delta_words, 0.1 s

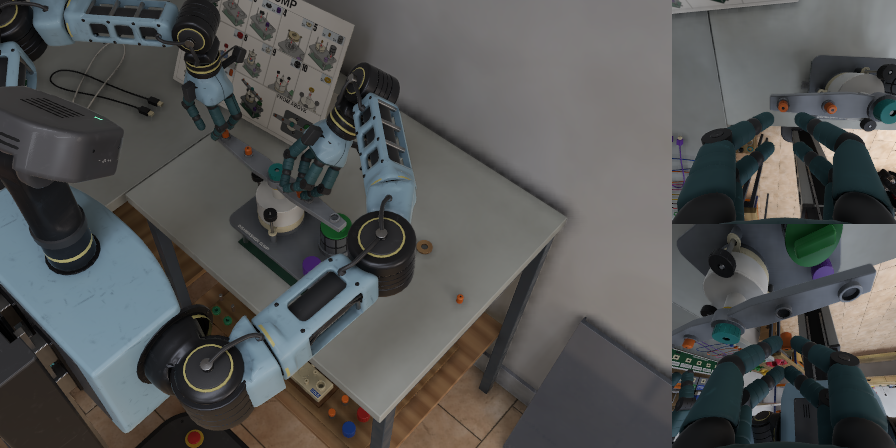R -73 976 798, -58 77 -26, 41 0 -91, 7, tips 19 -9 132, 19 14 132, -19 7 130, -19 -6 130. L -225 973 943, 0 100 0, 75 0 -66, 20, tips 19 19 131, 19 -18 131, -19 -18 131, -19 18 131. Base. Camera 1230, 0 81 59, 100 0 0

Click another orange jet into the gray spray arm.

R right 8 down 6 away 9 tipnear 2 cw 2 tipleft 5 close 7t500506498i500490496m500495498r500505498 L right 0 open 1t500499500i500500500m500500500r500499500 B500500500
